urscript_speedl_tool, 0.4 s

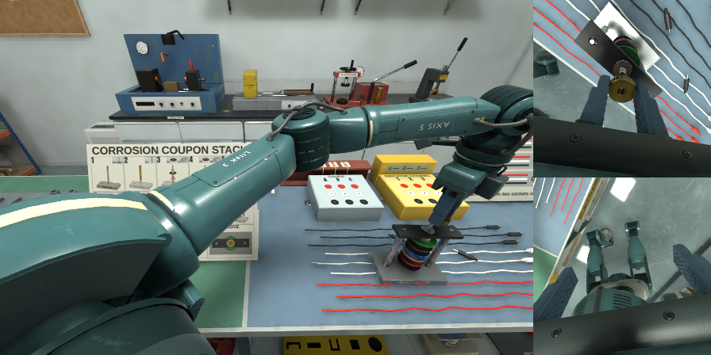R 292 47 55, 0 100 0, 72 0 -69, 110. L 349 304 314, -1 100 0, 87 1 50, 29. Base. Head 44 34. Camera 496, 0 56 83, 100 0 0

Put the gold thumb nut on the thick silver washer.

speedl(in_tool([0.000, 0.000, 0.000, 0.00, 0.00, 0.00]), a=5) # right
rq_move(0) # right
speedl(in_tool([0.015, -0.001, 0.012, 0.00, 0.00, 0.00]), a=5) # left
rq_move(208) # left
set_base([0.000, 0.000, 0.000])
set_head([0.00, 0.00])
